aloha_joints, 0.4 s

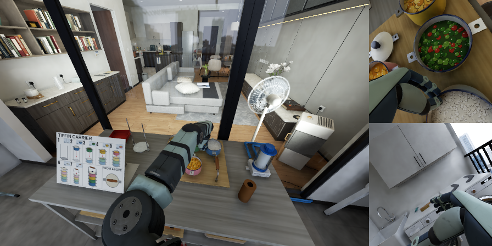R joints 33 134 76 122 -66 12 0, 302 -588 340, 98 20 -7, 21 -97 10, 81, tips 13 -10 103, 18 89 104, 3 90 105, -11 90 102. L joints 100 31 2 40 17 -59 118, 574 507 62, 54 -17 -82, 79 -24 57, 2, tips 13 -31 104, 20 -44 105, 6 -46 105, -9 -35 50. Torso joints 747. Base. Head 56 34. Camera 103 74 698, 46 69 -56, 83 -56 0
[1.745, 0.543, 0.036, 0.705, 0.294, -1.026, 2.059, 0.02, 0.013, -0.031, 0.104, 0.020, -0.044, 0.105, 0.006, -0.046, 0.105, -0.009, -0.035, 0.050, 0.579, 2.343, 1.334, 2.137, -1.150, 0.213, -0.001, 1.00, 0.013, -0.010, 0.103, 0.018, 0.089, 0.104, 0.003, 0.090, 0.105, -0.011, 0.090, 0.102, 0.747, 0.000, 0.000, 0.000, 0.981, 0.597]

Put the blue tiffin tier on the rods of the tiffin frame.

[1.859, 0.542, -0.004, 0.776, 0.329, -1.047, 2.023, 0.00, 0.013, -0.041, 0.100, 0.019, -0.041, 0.104, 0.005, -0.038, 0.101, -0.009, -0.035, 0.048, 0.579, 2.342, 1.333, 2.136, -1.150, 0.213, -0.002, 1.00, 0.013, -0.010, 0.103, 0.018, 0.089, 0.104, 0.003, 0.090, 0.105, -0.011, 0.090, 0.102, 0.747, 0.000, 0.000, 0.000, 0.981, 0.598]
